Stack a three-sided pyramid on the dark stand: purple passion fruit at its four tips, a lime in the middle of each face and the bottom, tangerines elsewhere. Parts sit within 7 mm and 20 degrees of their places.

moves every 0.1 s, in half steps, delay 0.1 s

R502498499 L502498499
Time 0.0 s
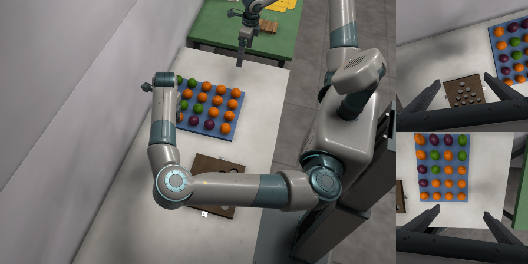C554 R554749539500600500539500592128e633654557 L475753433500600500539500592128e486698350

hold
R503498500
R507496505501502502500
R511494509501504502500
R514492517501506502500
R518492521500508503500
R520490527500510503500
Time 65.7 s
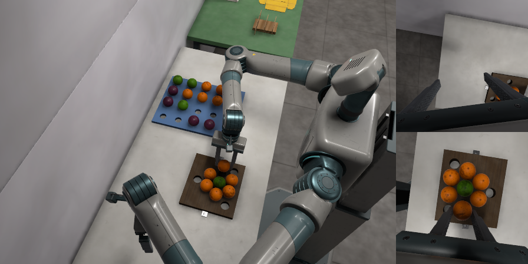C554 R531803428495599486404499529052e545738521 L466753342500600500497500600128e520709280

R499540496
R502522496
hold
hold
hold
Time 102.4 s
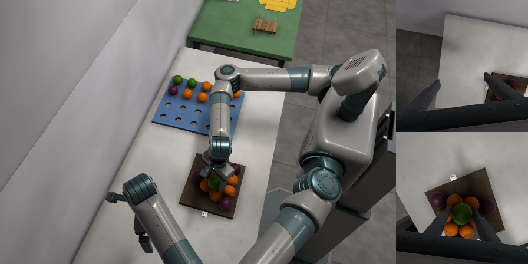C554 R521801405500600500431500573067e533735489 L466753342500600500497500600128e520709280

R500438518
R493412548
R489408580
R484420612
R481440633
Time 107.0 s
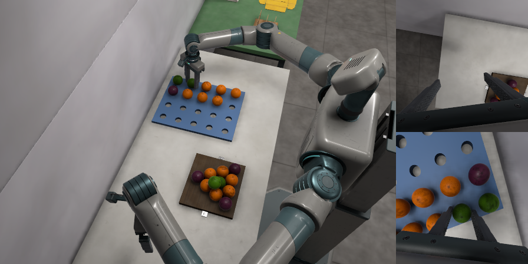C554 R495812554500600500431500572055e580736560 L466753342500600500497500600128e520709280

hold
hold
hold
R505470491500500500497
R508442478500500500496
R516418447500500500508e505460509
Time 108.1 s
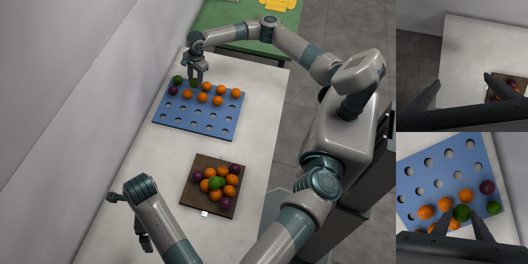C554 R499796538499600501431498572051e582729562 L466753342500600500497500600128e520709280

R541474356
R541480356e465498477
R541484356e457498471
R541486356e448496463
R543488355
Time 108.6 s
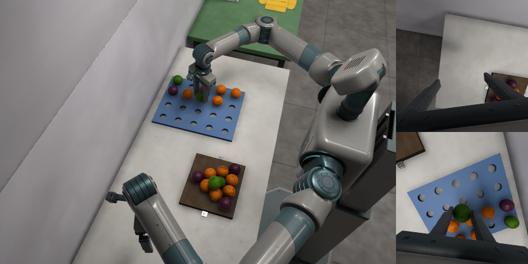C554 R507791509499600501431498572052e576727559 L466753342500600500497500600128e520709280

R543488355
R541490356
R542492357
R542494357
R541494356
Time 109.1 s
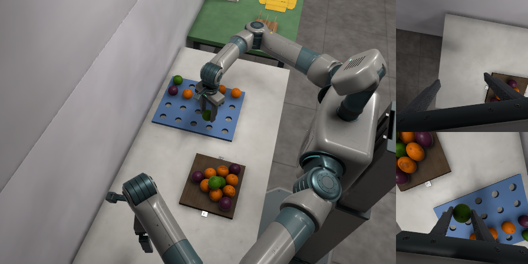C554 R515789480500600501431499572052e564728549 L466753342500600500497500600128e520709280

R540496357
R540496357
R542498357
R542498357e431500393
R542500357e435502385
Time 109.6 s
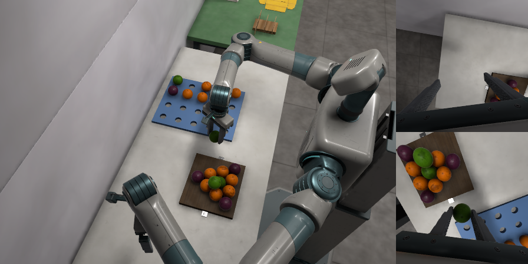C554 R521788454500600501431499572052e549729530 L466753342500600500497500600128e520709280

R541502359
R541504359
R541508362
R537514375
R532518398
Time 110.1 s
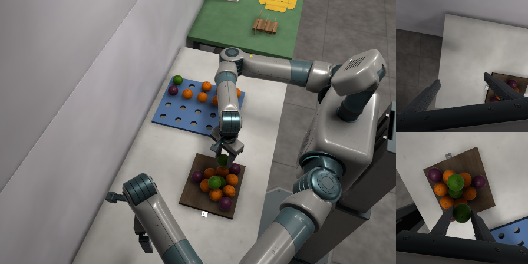C554 R530789422500600501431499572052e536730505 L466753342500600500497500600128e520709280

R521516435
hold
hold
hold
R503498500498500501500
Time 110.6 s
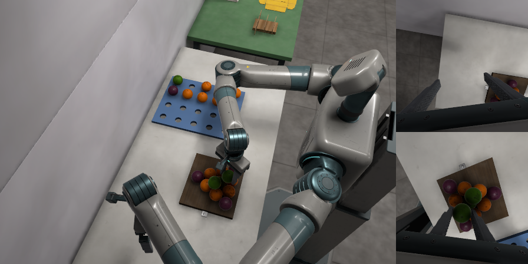C554 R534792408500600501431499572052e533732492 L466753342500600500497500600128e520709281

hold
hold
R501518502500502500500
R501538502
R501548502
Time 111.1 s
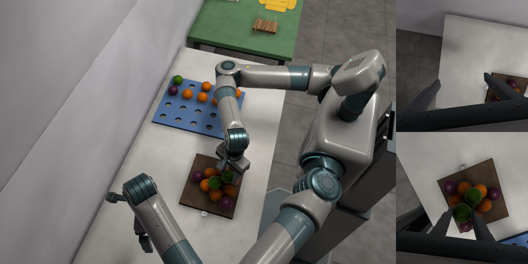C554 R534793408500600500431500572052e533733492 L466753341500600500497500600128e520709281

R501540502
R501522502
hold
R504502502
hold
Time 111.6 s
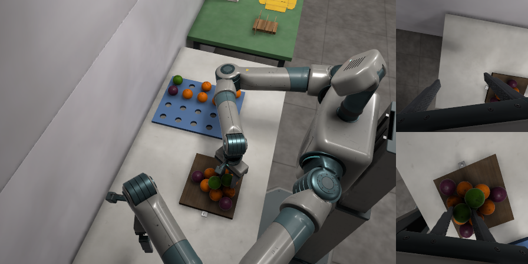C554 R534800408500600500431500573052e534737493 L466753342500600500497500600128e520709281

hold
hold
R503498500500500500515
hold
hold
hold
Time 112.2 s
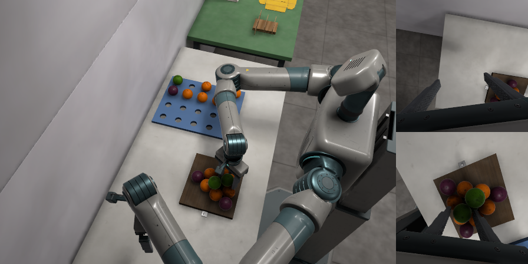C554 R534800408500600500431500573067e534737493 L466753342500600500497500600128e520709281

R501498502
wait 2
R500468506
R499436514
R490406537
R480396564
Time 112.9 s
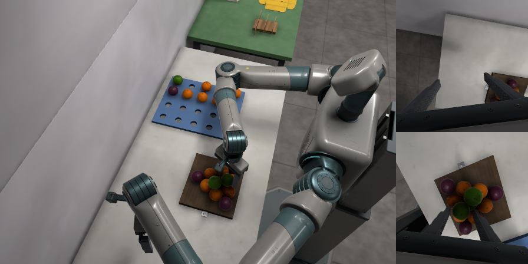C554 R533795409500600500431500573067e534735493 L466753342500600500497500600128e520709281

R468406595
R460426617
R453450631500500500500
R451470638
R449484642
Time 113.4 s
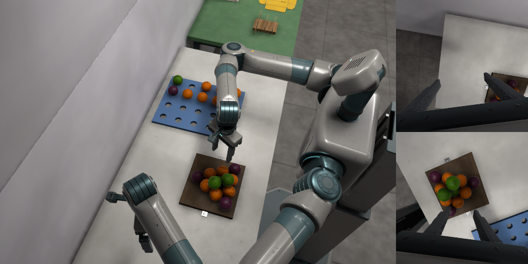C554 R526779430500600500431500573067e538724510 L466753342500600500497500600128e520709281

R451494643
R450502643
R449506642
R449510642
R449514642
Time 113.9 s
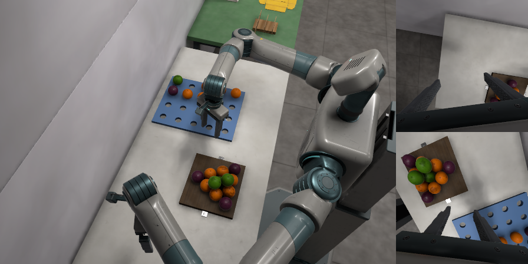C554 R515778458500600500431500573067e550724533 L466753342500600500497500600128e520709280

R449518642
R450520643
R450522643
R450522643
R449524642e543506539
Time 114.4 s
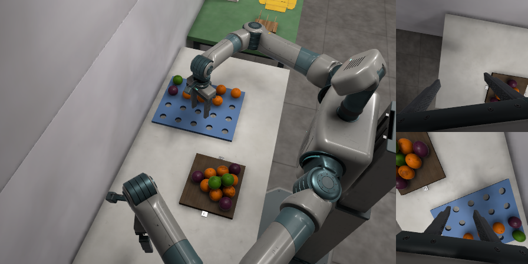C554 R504783487500600499431500573067e562726547 L466753342500600500497500600128e520709280

R451526640e533500530
R449526639
R449526642
R448528640
R451530640
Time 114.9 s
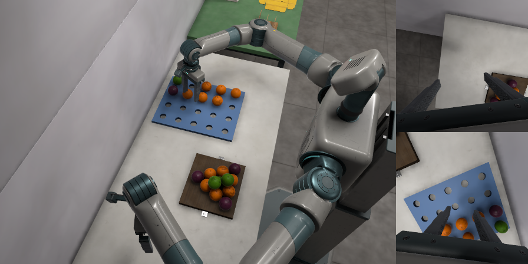C554 R493788515500600499431501573067e569727553 L466753342500600500497500600128e520709280

R451530640
R449530639
R449530639
R450532636
R457532620
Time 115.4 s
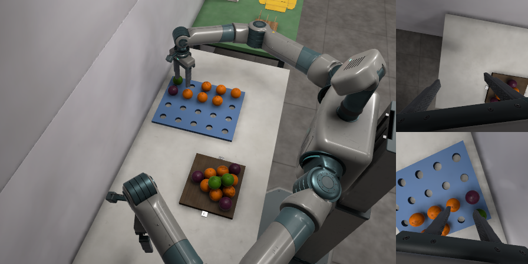C554 R484794541500600499431501573067e568729552 L466753342500600500497500600128e520709280

R464532598
R479524562
R490512532
hold
hold
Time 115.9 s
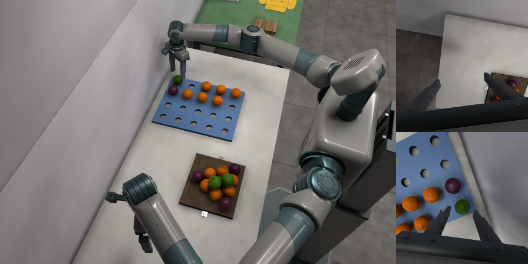C554 R477800560500600499431500573067e561730546 L466753342500600500497500600128e520709280

hold
hold
hold
R502532499498498501500
R499562498498498501497e482528479
R500576497
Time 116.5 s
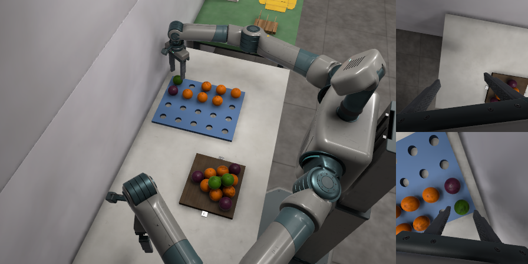C554 R476800560500600500431500573067e561730546 L466753342500600500497500600128e520709280

R499560498500500500497
R503536500
hold
hold
R503500500501500502497
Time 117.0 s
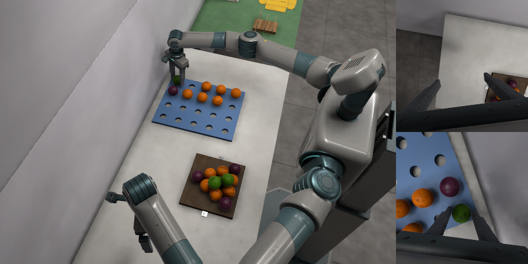C554 R476812559500600500431500572061e560735543 L466753342500600500497500600128e520709280

R503498500500500500496
R503498500500500500497
hold
R503498500500500500497
hold
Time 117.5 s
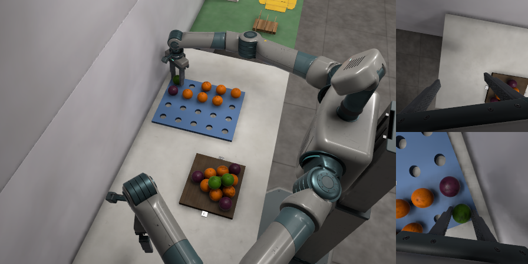C554 R476812560500600500431500572055e560735543 L466753342500600500497500600128e520709280

hold
hold
R504498499498500501497
R504494499498500501496
R506470492501500502508
R510442481501498502500
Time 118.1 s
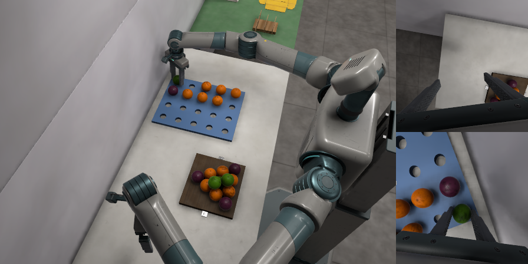C554 R476812559500600499431500572052e560735543 L466753342500600500497500600128e520709280

R520420452500494500500
R533414421500488500500
R541424393499480498500e534470534
R546440375499474498500
R550454367496470498500
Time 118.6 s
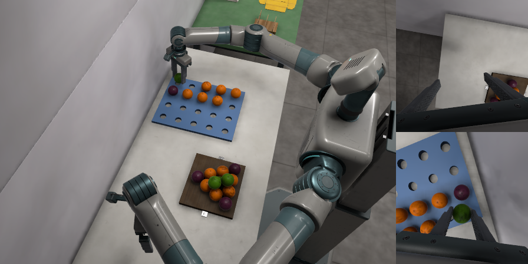C554 R479800551499600501428499570052e566730550 L466753342500600500497500600128e520709280

R550466364496470498500
R552474363499468498500
R551478361499468498500
R552482360499468498500e483498486
R552484360499468498500e480498483
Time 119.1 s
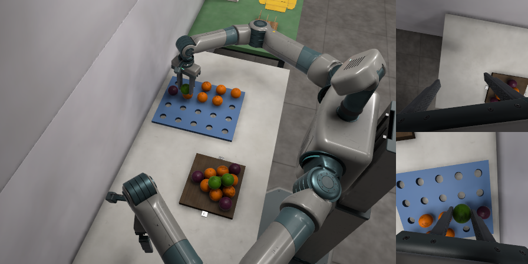C554 R489791522499600501414499551052e569728553 L466753342500600500497500600128e520709280

R552488360499468498500e471498475
R552490360499468498500
R551492358499470498500
R551492361499470498500
R552494360499468498500
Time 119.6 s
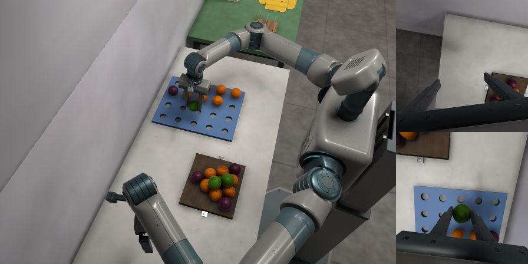C554 R499789494499600500405499532052e564728549 L466753342500600500497500600128e520709280

R551494361499468498500
R551496361497468500500
R551498361497470500500
R551498361499470498500e442504421
R551500361499470498500e440500412
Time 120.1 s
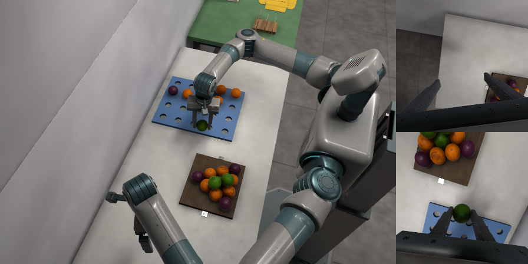C554 R507788468499600500401499512052e554729537 L466753342500600500497500600128e520709280

R551500361500468500500
R552502363500468500500
R552504363498468501500
R550508367497470500500
R546514381497476500500
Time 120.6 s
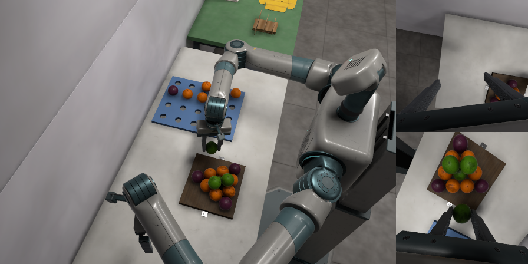C554 R517789439499600500400499490052e542729518 L466753341500600500497500600128e520709280

R538518403500484500500
R525514437500490500500
R513508468
hold
hold
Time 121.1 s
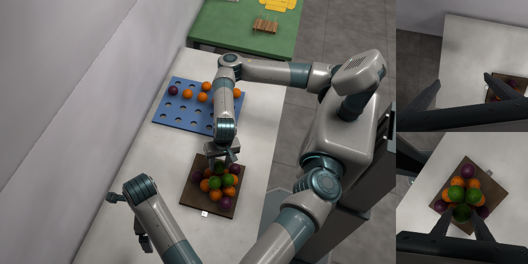C554 R525792418500600500403500476052e536732502 L466753341500600500497500600128e520709280

hold
hold
R501520502500502500500
R500540503
R501548504
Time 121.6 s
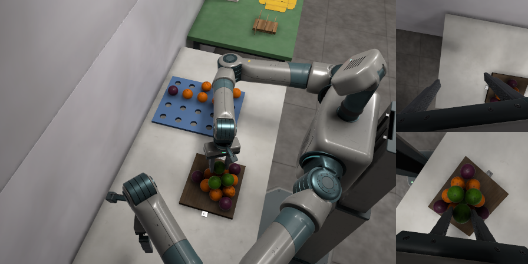C554 R525793418500600500403500476052e536732502 L466753342500600500497500600128e520709280

R501538502
R501522502
hold
R503502500
hold
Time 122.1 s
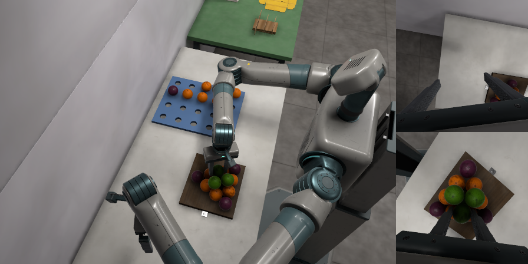C554 R524800418500600500403500477052e537737502 L466753342500600500497500600128e520709280

hold
R504498502500500500515
hold
hold
hold
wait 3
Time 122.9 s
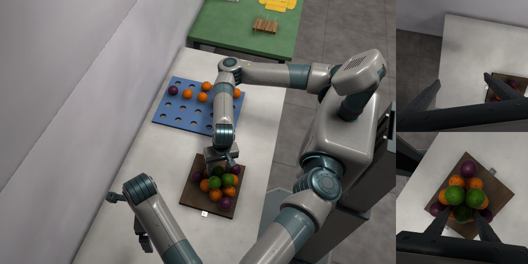C554 R524800418500600500403500477067e537737502 L466753342500600500497500600128e520709280

hold
R501470507
R501444517
R502420546
R505418577
R506434607
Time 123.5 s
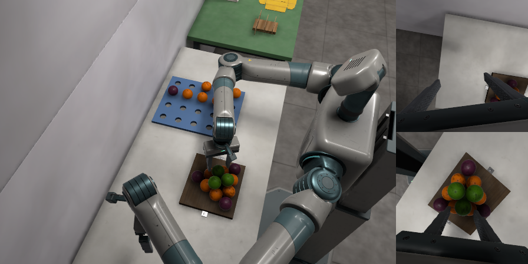C554 R524794421500600500403500477067e537733505 L466753341500600500497500600128e520709280

R507454627
R508476637
R508488640
R506500638
R506508638
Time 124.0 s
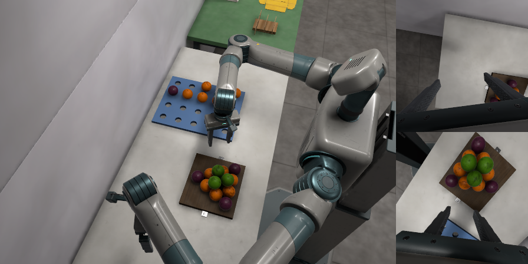C554 R525785448500600499403500477067e546728527 L466753342500600500497500600128e520709280

R508512640501500502500
R506516641
R506518641
R508522640
R506522638
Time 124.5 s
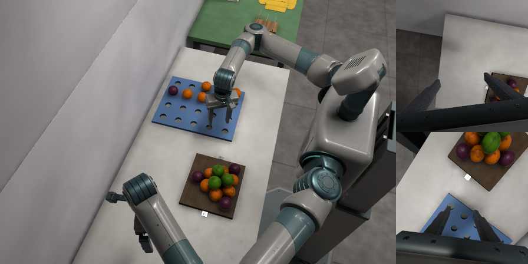C554 R526788476499600499403499477067e565729549 L466753342500600500497500600128e520709280

R506524638
R506526638e594498562
R506528638e594502557
R506530638e591502549
R507530635
